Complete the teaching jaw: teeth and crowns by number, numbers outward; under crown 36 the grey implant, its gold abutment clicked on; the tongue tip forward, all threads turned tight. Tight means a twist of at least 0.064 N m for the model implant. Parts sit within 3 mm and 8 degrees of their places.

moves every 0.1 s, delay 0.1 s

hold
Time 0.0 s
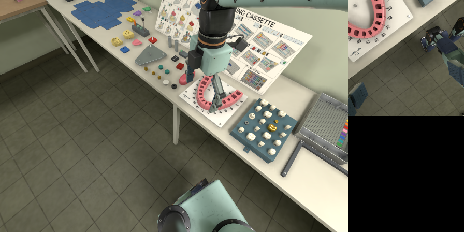C561 R526596322501600491543491410138e542500246

hold
hold
Re505500501
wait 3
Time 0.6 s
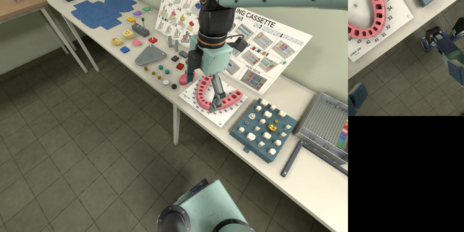C561 R526596322502600491543492410138e544501246

hold
B500502506
B500506518
B499511533
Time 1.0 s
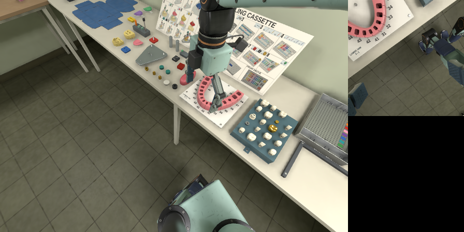C561 R526596322501600491543492410138e544501246

B498515546
B498519557
B498522567
B497523571
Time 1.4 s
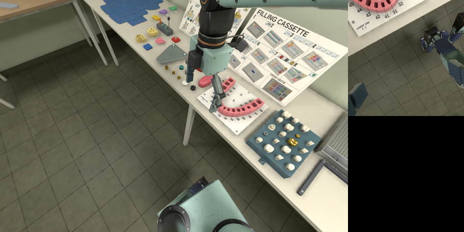C561 R526596322501600491543492410138e545501245

B497523573
B497523571
B497521566
B497519559
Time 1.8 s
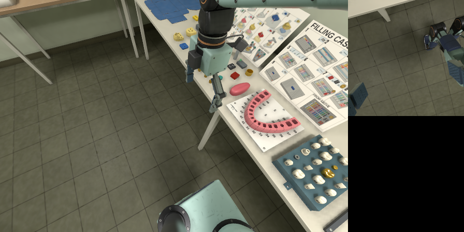C561 R526596322502600491543491410138e545501245

B498515548
B499511535
B500506520
hold
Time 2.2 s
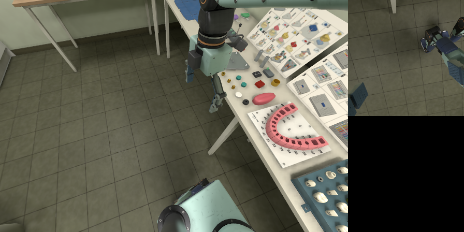C561 R526596322502600491543491410138e544501246

hold
R507500495500503500460 B500500500
R516502489500507500460
R531503478501512500460
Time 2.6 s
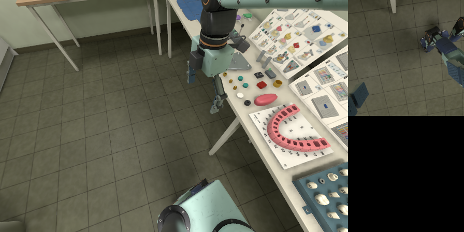C561 R528596321502600491541491409132e544500246

R545504469501518500460
R552505463501521500460
R554507462501522500460
R554507463501521499460
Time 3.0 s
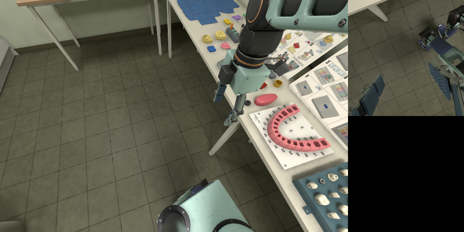C561 R547599308499600493515493401078e546497233

R555507462501522499465
R554508463500522499500
R554509463500522499500
R554509463500521498500
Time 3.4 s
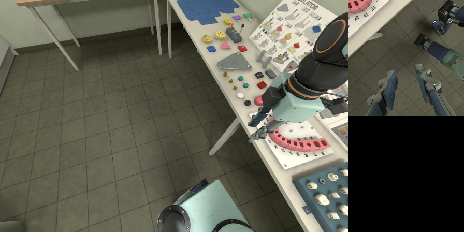C561 R571602291497600496482495402035e546495220

R554509462500521498500
R555510463500522498500
R555511463500522498500
R555512463500521498500
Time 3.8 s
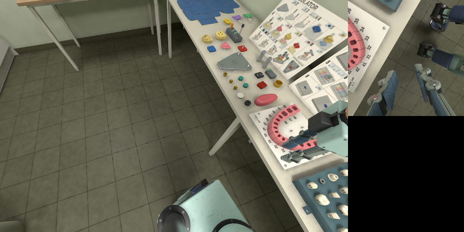C561 R594606275497600498451497413035e547495216

R554511463500521498500
R555512463500522498500
R555513464500522498500
R556514463500522498500
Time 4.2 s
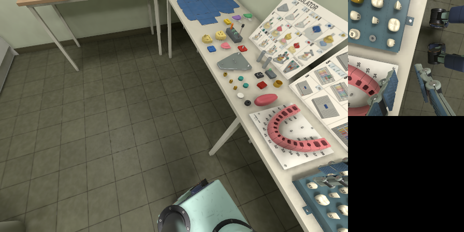C561 R617611259498600500426498433035e552495221

R555514463500521498500
R554514464500521497500
R551514466499519497500
R538510475499514498500
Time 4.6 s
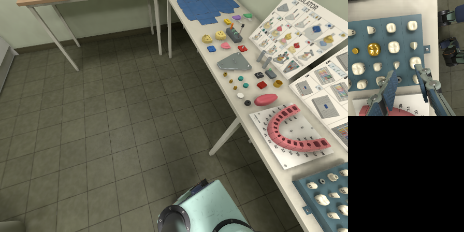C561 R640617243500600500408500460035e566499229

R523506485499509499500e517507510
R511503494e507504507
R503501499500501499500
R501500501
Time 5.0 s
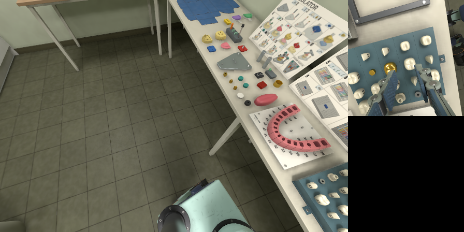C561 R649620237500600500404500471035e575502233

hold
hold
hold
R500500501
hold
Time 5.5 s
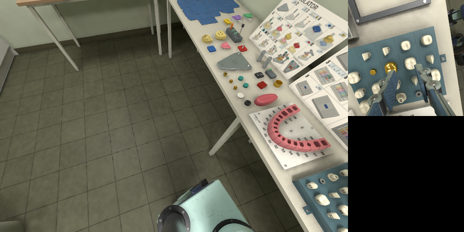C561 R649620237501600500404501471035e575502233

R500500501
hold
hold
R497509500
